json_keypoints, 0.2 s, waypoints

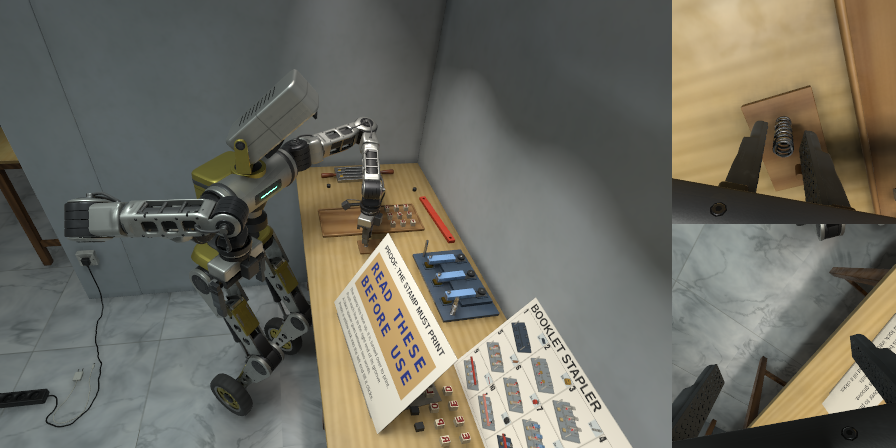R 318 -341 328, 0 0 -100, 0 100 0, 110. L 314 275 49, 0 0 -100, -17 99 0, 29. Base. Camera 792 -755 1009, -40 67 -63, 85 53 4
{"right": {"points": [318.0, -340.9, 448.4, 318.0, -405.8, 328.3, 317.9, -275.8, 328.4]}, "left": {"points": [314.4, 274.9, 168.7, 310.3, 299.1, 48.7, 318.7, 250.6, 48.7]}, "base": [0.0, 0.0, 0.000]}

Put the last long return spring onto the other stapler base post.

{"left": {"points": [314.6, 274.9, 169.0, 310.9, 295.7, 49.0, 318.1, 254.0, 49.0]}}
